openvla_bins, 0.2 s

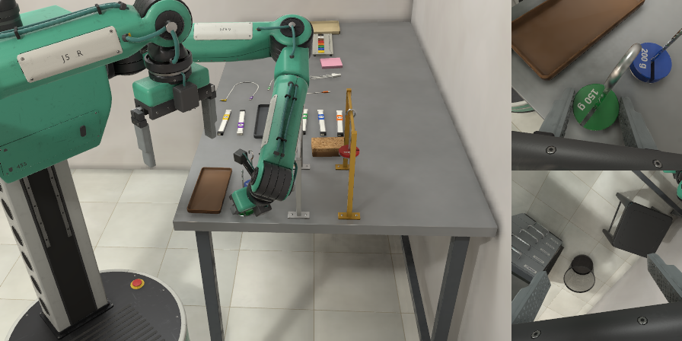R -122 -44 883, 5 83 56, 74 -40 53, 110. L -27 86 1336, -30 30 91, 87 -31 39, 49. Camera 1631, -5 -83 -56

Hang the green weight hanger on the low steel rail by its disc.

128 128 128 128 128 128 255 128 127 127 128 128 128 91
